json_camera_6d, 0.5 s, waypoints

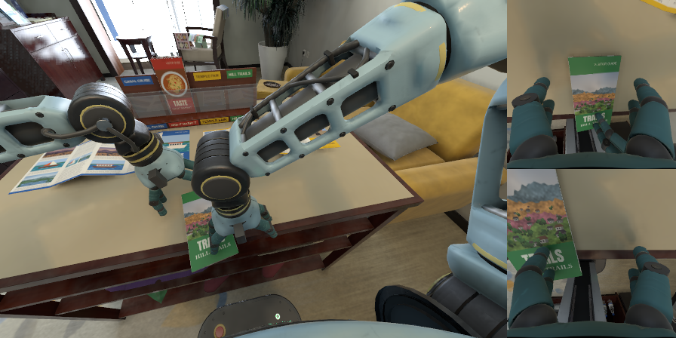R -24 142 375, 7 66 75, 97 -23 11, 112, tips 19 -66 131, 19 66 131, -19 66 131, -19 -66 131. L -157 57 403, 23 61 76, 90 -43 7, 112, tips 19 67 131, 19 -66 131, -19 -66 131, -19 66 131. Base. Camera 1194, 0 -68 -73
{"right": {"position": [-0.024, 0.142, 0.375], "rotation": [-0.243, -0.717, 0.653, 0.968, -0.227, 0.111], "gripper": 0.112, "thumb": [0.019, -0.066, 0.131], "index": [0.019, 0.066, 0.131], "middle": [-0.019, 0.066, 0.131], "ring": [-0.019, -0.066, 0.131]}, "left": {"position": [-0.157, 0.057, 0.403], "rotation": [-0.364, -0.665, 0.652, 0.902, -0.426, 0.069], "gripper": 0.112, "thumb": [0.019, 0.067, 0.131], "index": [0.019, -0.066, 0.131], "middle": [-0.019, -0.066, 0.131], "ring": [-0.019, 0.066, 0.131]}, "base": [0.000, 0.000, 0.000]}

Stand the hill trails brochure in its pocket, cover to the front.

{"right": {"position": [-0.025, 0.144, 0.374], "rotation": [-0.253, -0.712, 0.655, 0.965, -0.232, 0.121], "gripper": 0.112, "thumb": [0.019, -0.066, 0.131], "index": [0.019, 0.066, 0.131], "middle": [-0.019, 0.066, 0.131], "ring": [-0.019, -0.066, 0.132]}, "left": {"position": [-0.147, 0.069, 0.425], "rotation": [-0.413, -0.668, 0.619, 0.911, -0.304, 0.280], "gripper": 0.112, "thumb": [0.019, 0.067, 0.131], "index": [0.019, -0.066, 0.131], "middle": [-0.019, -0.066, 0.131], "ring": [-0.019, 0.066, 0.131]}, "base": [0.000, 0.000, 0.000]}
